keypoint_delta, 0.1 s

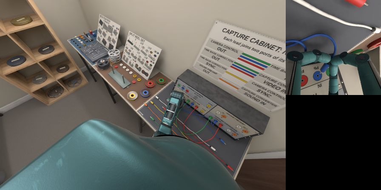R 238 716 435, -1 73 69, -55 -57 60, 3, tips 0 -15 137, 3 1 136, -10 6 135. Base. Camera 1614, 0 84 55, 100 0 0

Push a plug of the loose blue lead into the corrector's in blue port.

R503502502497497503502502498t500505498i494497496m503498498 B500500500
